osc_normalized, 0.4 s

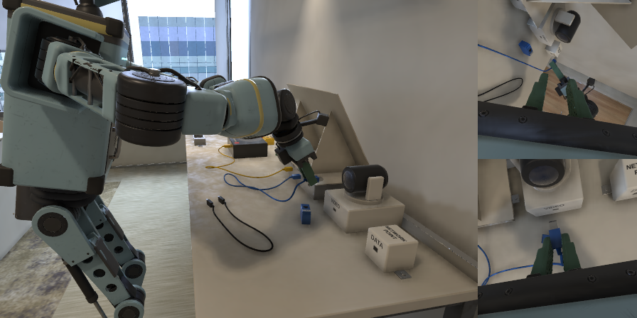R 559 -373 137, 48 2 -88, -4 -100 -5, 15. L 524 -139 232, 36 -84 -40, 24 -33 91, 30. Base. Camera 199 -992 417, 26 91 -31, 96 -28 -1

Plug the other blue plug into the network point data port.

[0.054, -0.445, -0.203, -0.055, -0.017, -0.085, 1.00, -0.003, 0.014, 0.009, 0.000, 0.000, 0.000, 0.46, 0.000, 0.000, 0.000]
